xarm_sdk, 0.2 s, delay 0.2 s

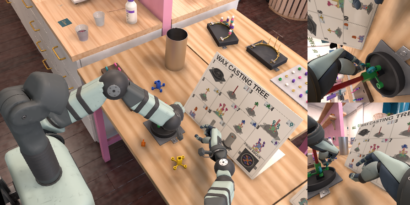R 618 23 76, -16 84 -52, 86 38 34, 17, tips 13 19 105, 13 59 105, 5 37 62, -8 34 56. L 569 158 64, -17 51 -84, -97 -23 5, 0, tips 11 -37 104, 16 -42 105, 5 -38 53, -8 -36 47. Base. Camera 65 -477 1093, 36 54 -76, 84 -54 1
right.set_servo_cartesian([618.2, 23.1, 76.3, 146.5, -51.8, 141.1])
right.set_gripper_position(176)
right.move_thumb(12.8, 18.8, 104.7)
right.move_index(12.6, 59.4, 105.3)
right.move_middle(5.4, 36.8, 61.8)
right.move_ring(-8.2, 33.8, 55.5)
left.set_servo_cartesian([569.4, 157.5, 64.3, 176.3, 32.6, -78.5])
left.set_gripper_position(0)
left.move_thumb(11.2, -36.6, 103.8)
left.move_index(15.7, -42.3, 105.3)
left.move_middle(5.3, -38.3, 52.7)
left.move_ring(-8.3, -35.9, 47.4)
base.move(0.0, 0.0, 0.0)

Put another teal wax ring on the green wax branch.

right.set_servo_cartesian([617.9, 23.3, 76.5, 146.6, -51.7, 141.0])
right.set_gripper_position(175)
right.move_thumb(12.7, 18.9, 104.7)
right.move_index(12.5, 59.2, 105.3)
right.move_middle(5.4, 36.9, 62.0)
right.move_ring(-8.2, 33.8, 55.6)
left.set_servo_cartesian([568.7, 157.8, 61.2, 176.3, 32.6, -78.0])
left.set_gripper_position(5)
left.move_thumb(14.1, -46.8, 100.3)
left.move_index(16.2, -31.1, 100.9)
left.move_middle(5.3, -38.3, 52.6)
left.move_ring(-8.3, -35.9, 47.7)
base.move(0.0, 0.1, 0.0)
